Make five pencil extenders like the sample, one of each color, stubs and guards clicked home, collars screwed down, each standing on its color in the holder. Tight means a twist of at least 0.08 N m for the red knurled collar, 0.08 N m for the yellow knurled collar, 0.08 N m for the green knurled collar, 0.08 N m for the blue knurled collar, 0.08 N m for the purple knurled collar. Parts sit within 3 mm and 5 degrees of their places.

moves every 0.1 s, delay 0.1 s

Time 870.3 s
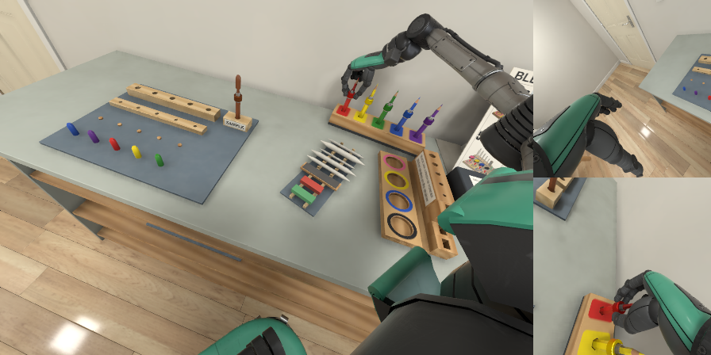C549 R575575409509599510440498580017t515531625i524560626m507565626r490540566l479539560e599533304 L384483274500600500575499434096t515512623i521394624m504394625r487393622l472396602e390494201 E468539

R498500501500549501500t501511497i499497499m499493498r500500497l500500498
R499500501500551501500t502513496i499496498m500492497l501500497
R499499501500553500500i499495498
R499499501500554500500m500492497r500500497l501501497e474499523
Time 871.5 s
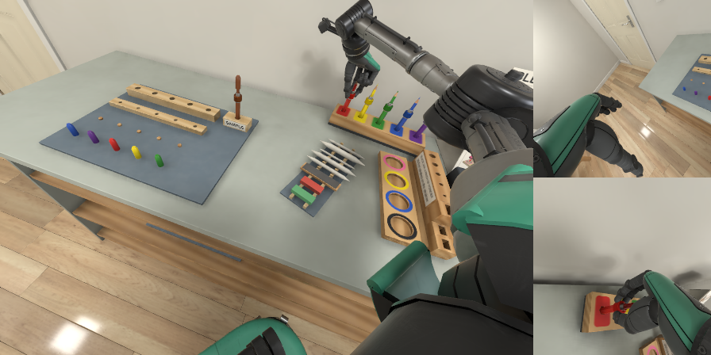C549 R573575410506599492582499557014t514533624i524560625m506565626r490541557l479540552e579534318 L384483274500600500575499434096t515512623i521394624m504394625r487393622l472396602e390494200 E468539

hold
hold
Rr500501499l500501499
R500499499500500500500
hold
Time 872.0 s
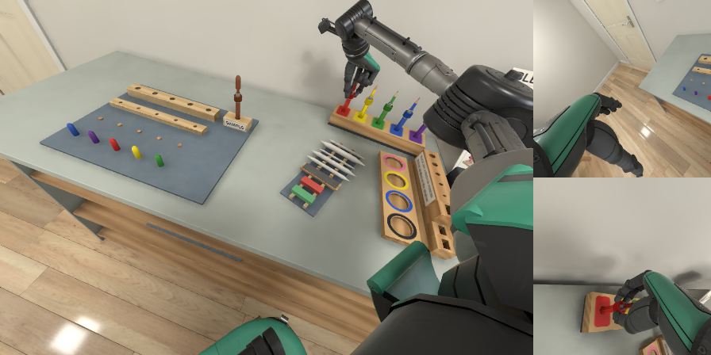C549 R574575410507599492582499557014t514533624i524560625m506564626r490542556l478542551e579534318 L384483274500600500575499434096t515512623i521394624m504394625r487393622l472396602e390494200 E468539

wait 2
R500499499499499500500t501508498i499496499m500493497r500501500
R500498498499495501500t500503499i500499499m500498499r500501500
R500498498499478500500t500499500i500501500m500501500r500499500
R500499498500460500500t500499500i500501500m500501500r500499500
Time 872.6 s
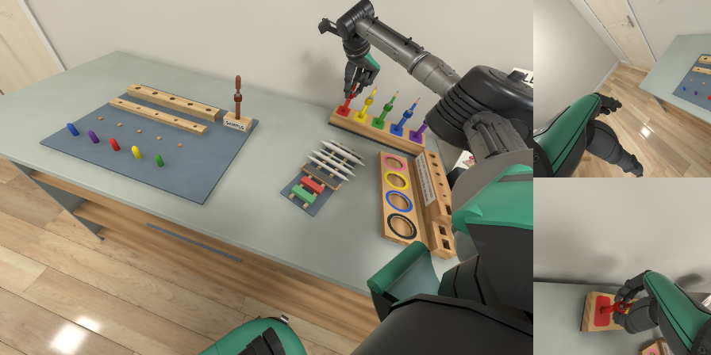C549 R574575410508599492574499567016t515533624i524561625m506565626r490543556l478542551e583534316 L384483274501600500575499434096t515512623i521394624m504394625r487393622l472396602e390494200 E468539

R500499497500450500500t500498500i500502500m500502500
R501499497500448500500t500497500i500502500m500502500
R501500498500447500500t500494500i500504500m500504500r500500501l500499501
R501500499501451500500t500495500i499504500m500501500r500498503
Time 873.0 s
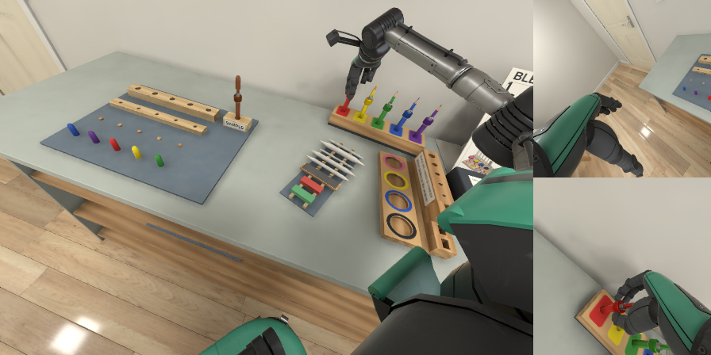C549 R574575409512599500510499600022t515529625i524565625m506568626r490542556l478542551e597534306 L384483274501600500575499434096t515512623i521394624m504394625r487393622l472396602e390494201 E468539

R501499500501468501500t500497500r500499506l501498505
Ri500501500r500499504l501499503
Rr500500503l501499506
Rm501500500r500500502
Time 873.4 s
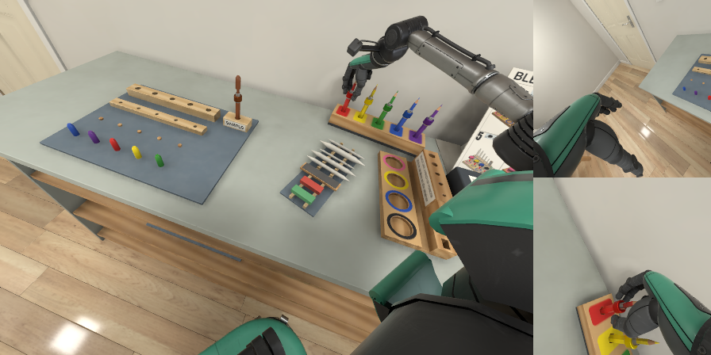C549 R574575409511599504482498598027t515526624i524568625m506568626r490540561l479540555e600534303 L384483274500600500575499434096t515512623i521394624m504394625r487393622l472396602e390494200 E468539

Rt500504500i500497500m501496499r500500505l500499504
R500499501500501500500t500506500i500495500m501494499
R500499502500503500500i500495500
R500499501500509500500t500505500i500495500m500495500
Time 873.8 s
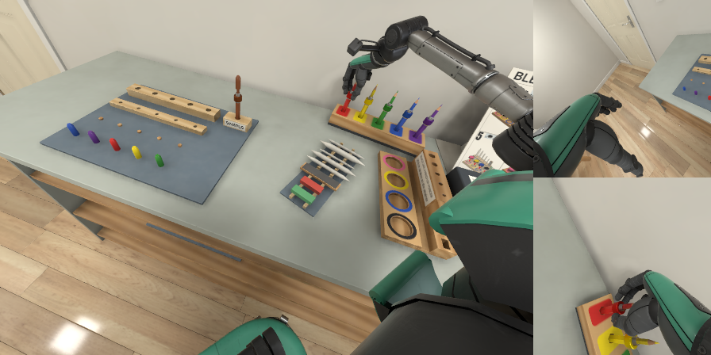C549 R574575410511599504484498599019t515530625i524563625m507563625r490540566l478539559e599534304 L384483274500600500575500434096t515512623i521394624m504394625r487393622l472396602e390494200 E468539

R500499500500515500500t500500499i500495500m499500500
R499499500500518500500i500495500
R499499501500519500500t501505499i499498499m500497499
R499500500500519499500t501512497i499497498m500493497r500500498l501500499
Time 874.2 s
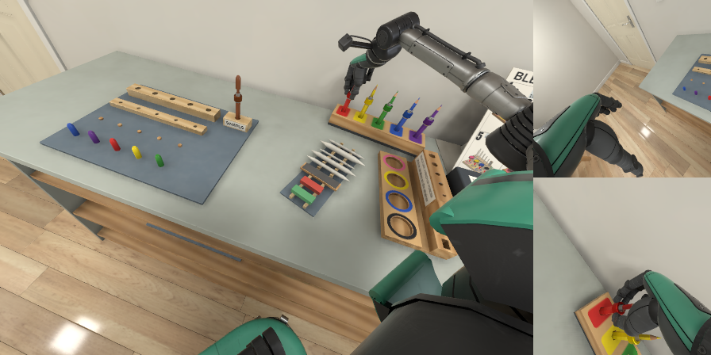C549 R574575410511599501508498600017t515530624i524559626m506564626r490540566l478539559e598534305 L384483274500600500575499434096t515512623i521394624m504394625r487393622l472396602e390494200 E468539

R500500500500519499500t501514497r500500497l501500497
R500499500500519500500t502514496i499495498m500491497e491497508
R500499500500519500500t502514496r500500497
R500499500500519499500i499494498m499490496r500500497l501501497
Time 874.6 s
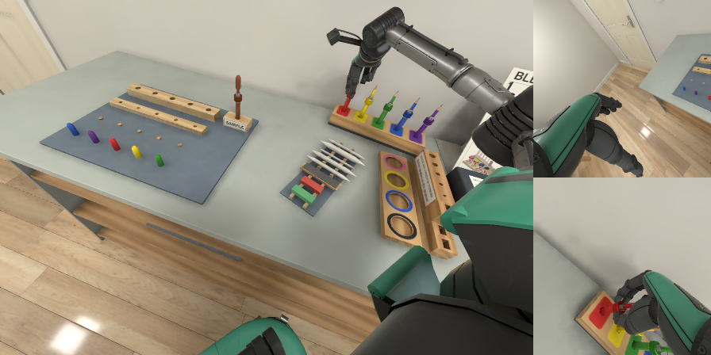C549 R574574410511599497535499594015t514533624i524560625m507564626r490540563l479539557e594534309 L384483274500600500575499434096t515512623i521394624m504394625r487393622l472396602e390494200 E468539

R500499499500519499500t503515496m499489496
R500499499500519500500t504516495i498493498m499488495r500500497
R500499500500519500500t505518494i498492497m499487494r499500497l500500498
R500499500500519500500t506518494l500500498
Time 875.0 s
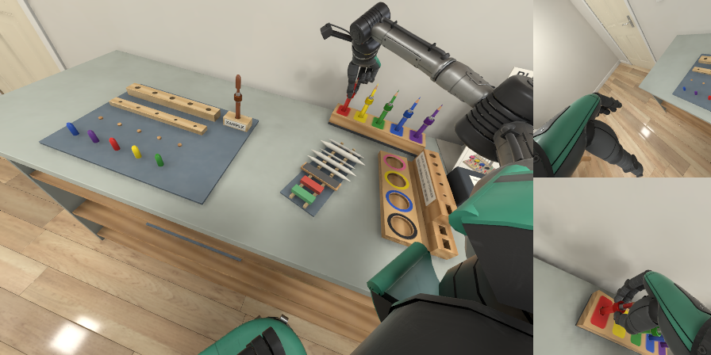C549 R574575410510599494559499581013t512534624i524560625m506564626r490540560l479540554e588534313 L384483274500600500575499434096t515512623i521394624m504394625r487393622l472396602e390494200 E468539

R500499499500518500500r500501497
R500498499499514500500m500487495r500501498l500501499
R500498499499509499500
R500498498500507499500
